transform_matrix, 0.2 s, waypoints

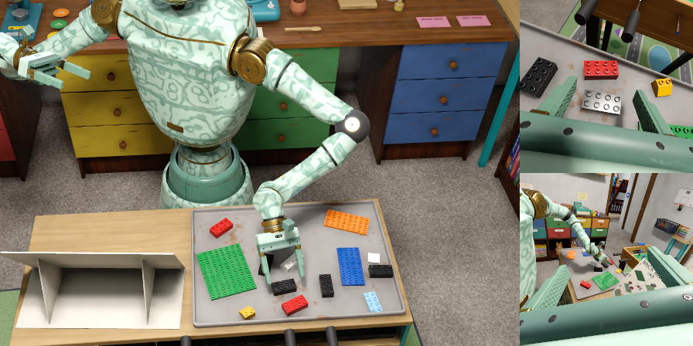R 416 -114 475, -7 99 -11, 91 11 39, 110. L 429 510 68, 55 53 -65, 68 -73 -2, 80. Base. Camera 1378 903 1490, -63 -31 -71, -47 88 2
right matrix: -0.403 0.912 -0.070 0.416 0.074 0.108 0.991 -0.114 0.912 0.395 -0.111 0.475; gripper: 0.110
left matrix: 0.482 0.679 0.554 0.429 0.430 -0.734 0.526 0.510 0.763 -0.015 -0.646 0.068; gripper: 0.080
base: 0.000 0.000 0.000

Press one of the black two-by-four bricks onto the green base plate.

right matrix: -0.403 0.913 -0.070 0.416 0.073 0.108 0.991 -0.114 0.912 0.394 -0.111 0.475
left matrix: 0.483 0.678 0.554 0.428 0.430 -0.735 0.525 0.510 0.763 -0.016 -0.646 0.048
